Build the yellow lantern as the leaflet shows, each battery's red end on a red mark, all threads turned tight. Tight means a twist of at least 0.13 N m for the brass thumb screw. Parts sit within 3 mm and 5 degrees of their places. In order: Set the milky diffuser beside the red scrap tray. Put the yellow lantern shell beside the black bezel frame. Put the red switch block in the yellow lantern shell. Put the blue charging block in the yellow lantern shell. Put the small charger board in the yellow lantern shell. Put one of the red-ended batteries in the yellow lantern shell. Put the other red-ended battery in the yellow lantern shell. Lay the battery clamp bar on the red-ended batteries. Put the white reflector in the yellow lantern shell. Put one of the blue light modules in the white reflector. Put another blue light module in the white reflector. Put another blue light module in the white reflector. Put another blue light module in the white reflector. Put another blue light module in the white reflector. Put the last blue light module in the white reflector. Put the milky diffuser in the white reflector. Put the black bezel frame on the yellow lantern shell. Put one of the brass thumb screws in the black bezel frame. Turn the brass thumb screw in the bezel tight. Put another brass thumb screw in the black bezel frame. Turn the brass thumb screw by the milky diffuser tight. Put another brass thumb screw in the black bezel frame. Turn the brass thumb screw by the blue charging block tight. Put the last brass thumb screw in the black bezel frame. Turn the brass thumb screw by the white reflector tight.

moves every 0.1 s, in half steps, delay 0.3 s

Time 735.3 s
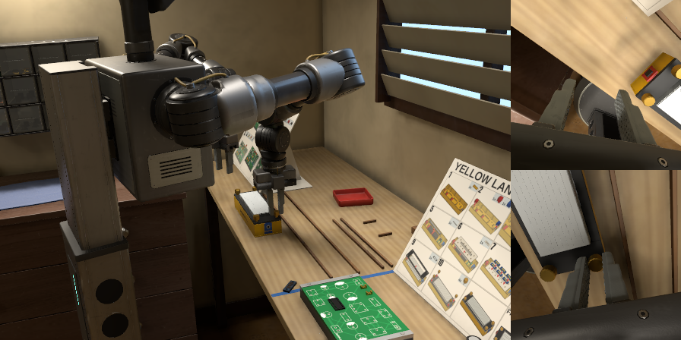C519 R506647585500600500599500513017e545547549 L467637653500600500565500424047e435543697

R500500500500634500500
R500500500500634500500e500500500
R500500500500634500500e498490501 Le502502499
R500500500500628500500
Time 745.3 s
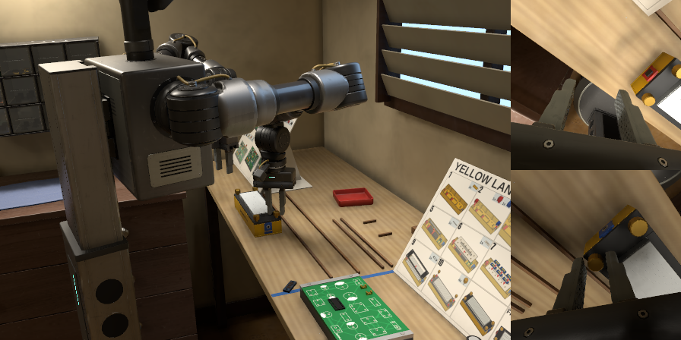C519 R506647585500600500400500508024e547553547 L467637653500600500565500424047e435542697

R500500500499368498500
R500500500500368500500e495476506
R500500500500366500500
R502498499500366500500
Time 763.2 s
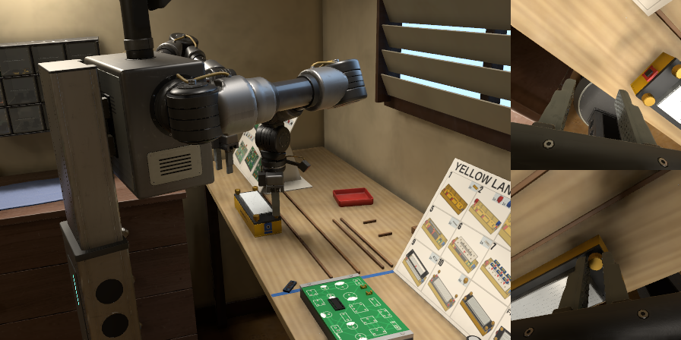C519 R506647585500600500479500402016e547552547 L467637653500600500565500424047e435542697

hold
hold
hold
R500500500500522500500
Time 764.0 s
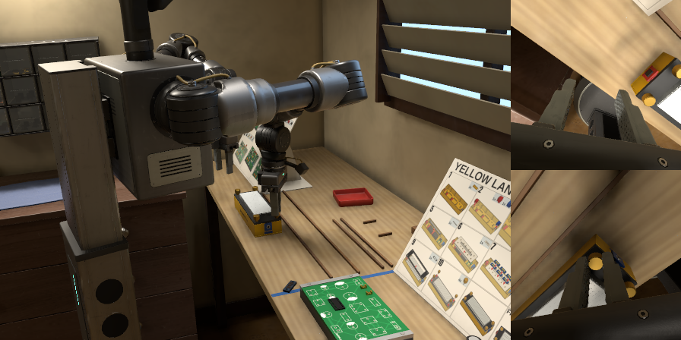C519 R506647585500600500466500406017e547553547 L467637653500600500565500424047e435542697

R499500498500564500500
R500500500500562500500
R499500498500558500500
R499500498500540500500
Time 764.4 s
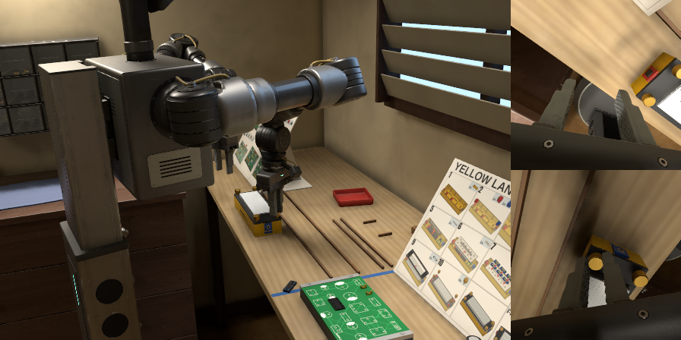C519 R506647585500600500432500427017e546552547 L467637653500600500565500424047e435542697

hold
hold
hold
R500500500500500500510
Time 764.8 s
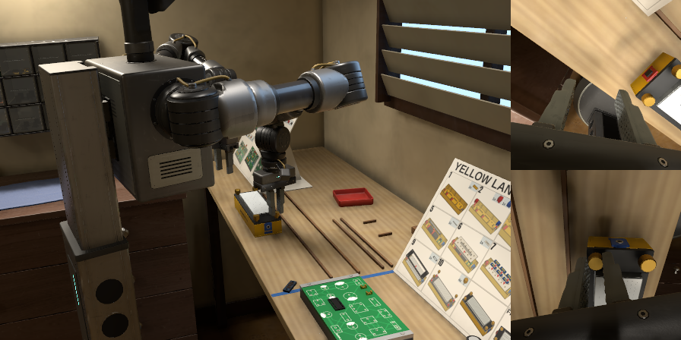C519 R506647585500600501412500452016e547553547 L467637653500600500565500424047e435542697

R500500500500500500508
hold
hold
hold
hold
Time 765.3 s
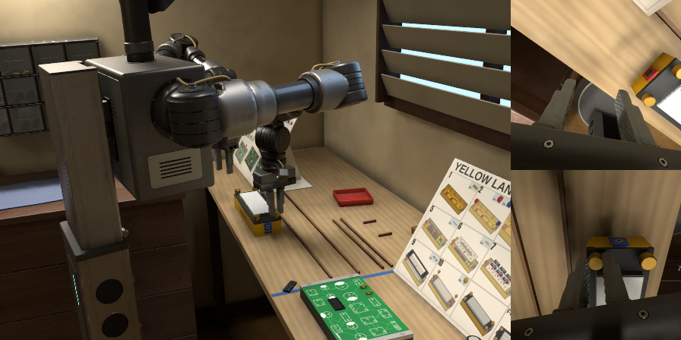C519 R506647585500600500412500452026e547553547 L467637653500600500565500424047e435542697

R501474497e501474497 L482488510
R504450492500496500504e501442494 L468478520
R516436467500480500500e516426467 L451468531
R527444440500464500509e531438440 L449464535
R542466413500450500500e543460415 L444466536
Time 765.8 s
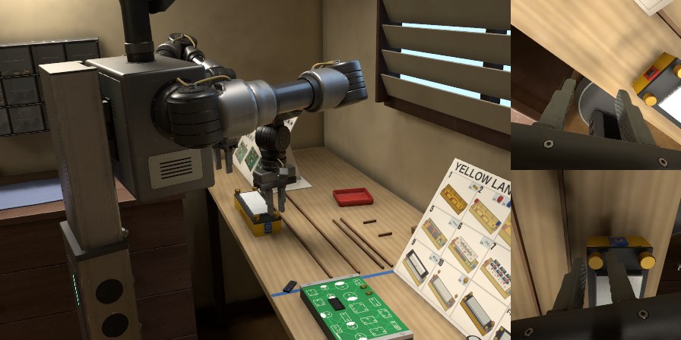C519 R507643584500600500412500452024e547549547 L464635654500600500565500424047e431542698

R550476403500442500506 L450462537e411478508
R552486396500438500500 L457468529
R551488397500438500505 L465476524
R551486397499438498500 L479488512
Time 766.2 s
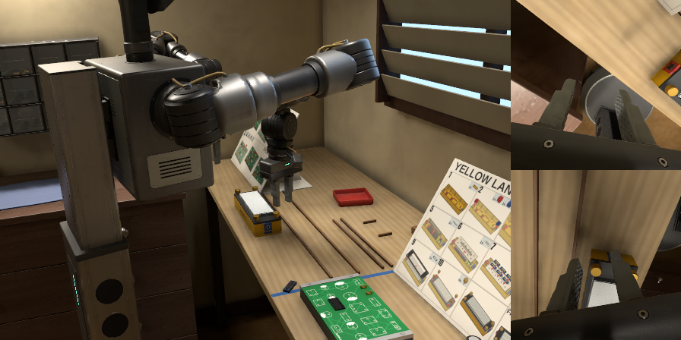C519 R513635571500600501429501429039e553539533 L455628661500600500565500424047e415538701

R551488397497438499505 L492496506
R551488397497438499500
R552488396498438501505
R551486397500440500500e503490362
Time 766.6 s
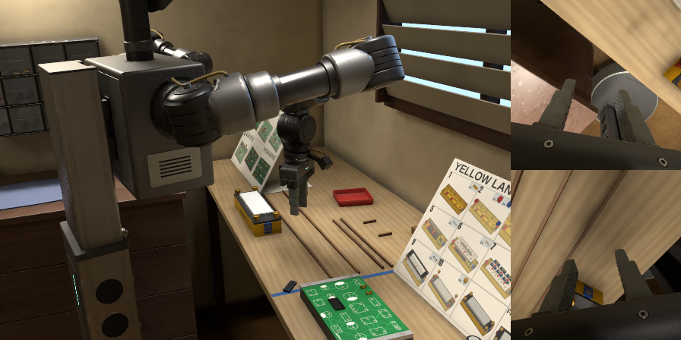C519 R523633552500600501463501407049e560537512 L450625664500600500565500424047e407537701

R550486400500440500504 L499498498
R544488409499446498500
R538492421499452498500
R530494441499464498500
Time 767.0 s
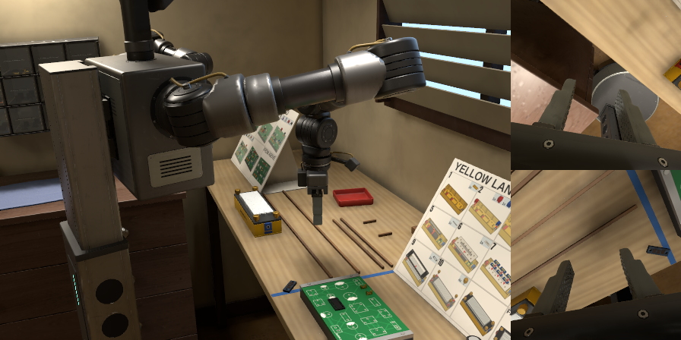C519 R531631535500600500496500400058e562536492 L450625664500600500565500424047e407537701

R522496461500474500500
R511496480
hold
hold
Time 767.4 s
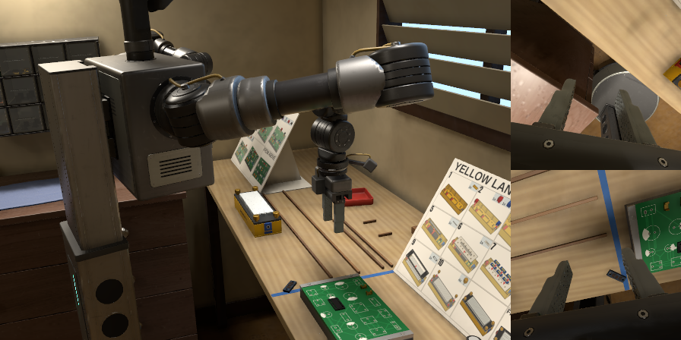C519 R538629521500600500526500404058e559537469 L450625664500600500565500424047e407537701

R500500500
hold
hold
hold
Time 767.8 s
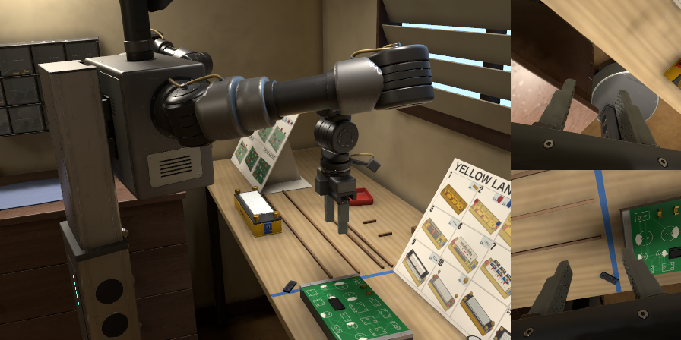C519 R539629520500600500528500404058e558537467 L450625664500600500565500424047e407537701

hold
hold
hold
L500500500
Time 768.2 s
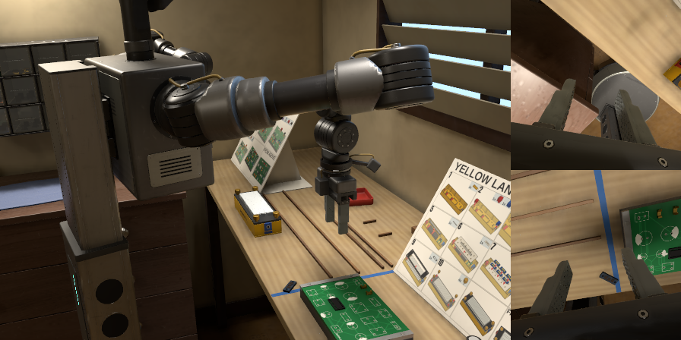C519 R539629520500600500528500404058e558537467 L450625664500600500565500424047e407537701

hold
hold
hold
hold
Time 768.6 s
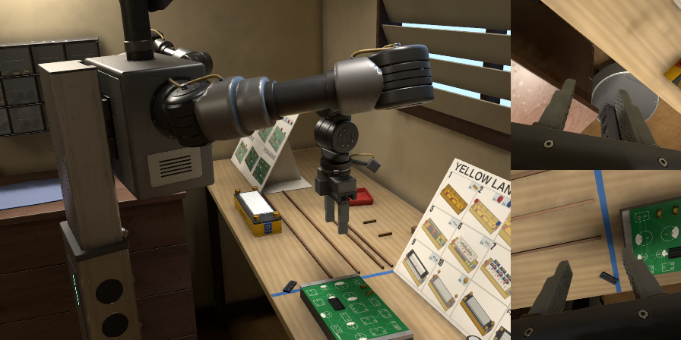C519 R539629520500600500528500404058e558537467 L450625664500600500565500424047e407537701

done
